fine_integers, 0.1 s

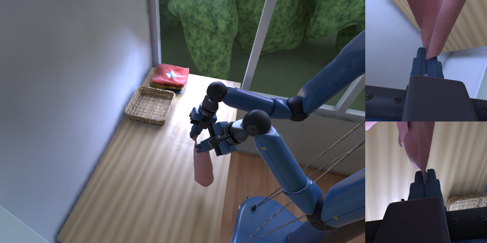R 564 -38 242, 26 22 -94, 89 33 32, 6. L 504 106 366, 62 2 -78, -54 73 -41, 5. Base. Camera 433 581 1036, 19 -63 -75, -95 -31 3
56383,-3814,24227,16941,24839,5052,601,50426,10610,36592,-9212,23151,-2904,484,0,0,0

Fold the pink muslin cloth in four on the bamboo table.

55477,-4459,25489,17530,23655,4807,1,50244,11432,36068,-10624,22714,-3210,47,-5,-8,0
